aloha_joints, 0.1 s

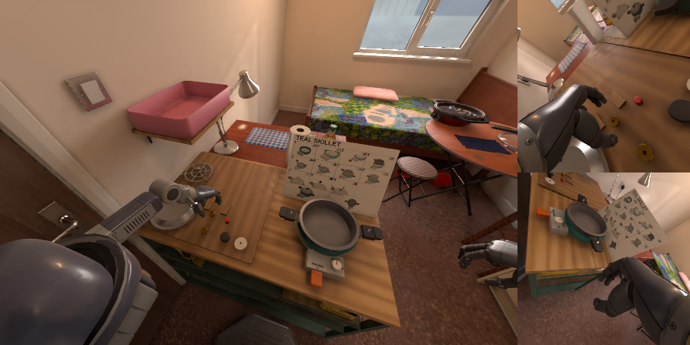R joints 83 61 -56 74 86 -97 -67, 415 -476 179, 0 0 -100, 65 76 0, 34, tips 15 22 124, 24 71 125, 6 71 125, -10 40 66, -21 39 60. L joints 91 59 -99 99 64 -51 -10, 451 341 67, 0 0 -100, -95 33 0, 66, tips 15 -6 124, 24 -87 125, 6 -88 125, -10 -40 66, -21 -39 59. Torso joints 610. Base. Camera 111 24 675, 69 21 -69, 30 -96 0
[1.584, 1.028, -1.720, 1.725, 1.120, -0.887, -0.176, 0.69, 0.015, -0.006, 0.124, 0.024, -0.087, 0.125, 0.006, -0.088, 0.125, -0.010, -0.040, 0.066, -0.021, -0.039, 0.059, 1.456, 1.060, -0.976, 1.298, 1.501, -1.693, -1.163, 0.35, 0.015, 0.022, 0.124, 0.024, 0.071, 0.125, 0.006, 0.071, 0.125, -0.010, 0.040, 0.066, -0.021, 0.039, 0.060, 0.610, 0.000, 0.000, 0.000]

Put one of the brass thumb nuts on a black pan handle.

[1.587, 1.020, -1.727, 1.718, 1.116, -0.880, -0.184, 0.63, 0.015, -0.011, 0.124, 0.024, -0.082, 0.125, 0.006, -0.083, 0.125, -0.010, -0.040, 0.065, -0.021, -0.039, 0.059, 1.455, 1.060, -0.976, 1.298, 1.501, -1.693, -1.163, 0.35, 0.015, 0.022, 0.124, 0.024, 0.071, 0.125, 0.006, 0.071, 0.125, -0.010, 0.040, 0.066, -0.021, 0.039, 0.060, 0.610, 0.000, 0.000, 0.000]
